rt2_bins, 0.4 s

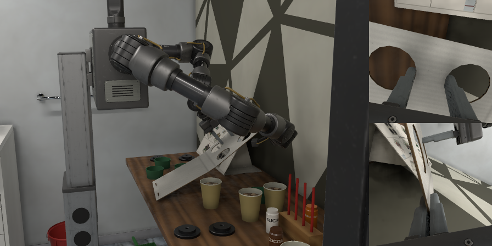R 595 -71 272, 3 100 -6, -61 7 79, 2. L 504 77 202, 61 -7 -79, 79 -8 61, 44. Base. Camera -91 -1553 614, 24 95 -20, 97 -25 -1

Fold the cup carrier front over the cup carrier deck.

0 128 127 128 128 128 128 255 128 128 128 127 127 128 118 128 128 128
